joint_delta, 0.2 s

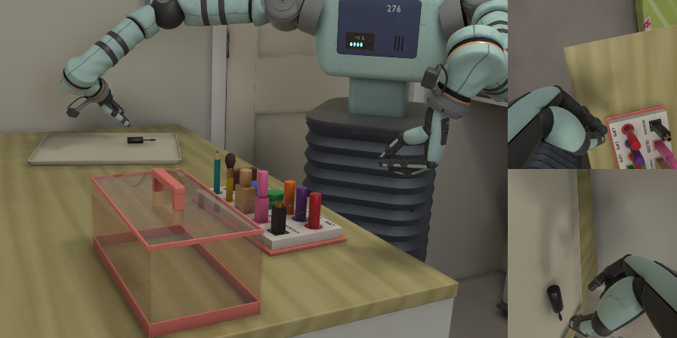R joints 28 88 -62 61 147 -138 158, 172 -636 867, -42 56 -72, -82 -58 3, 25, tips 12 13 105, 13 66 106, 5 36 62. L joints 68 23 -15 48 102 -124 147, 621 115 957, -9 -88 -47, -4 -47 88, 0, tips 10 -34 103, 18 -39 104, 3 -42 105. Torso joints 263. Base. Camera 1553 234 1195, -91 -33 -27, -35 94 4

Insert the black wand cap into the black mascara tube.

R505491488484499497501501t500499500m500500500 Lt502497500i501498500m500501499 B500500500
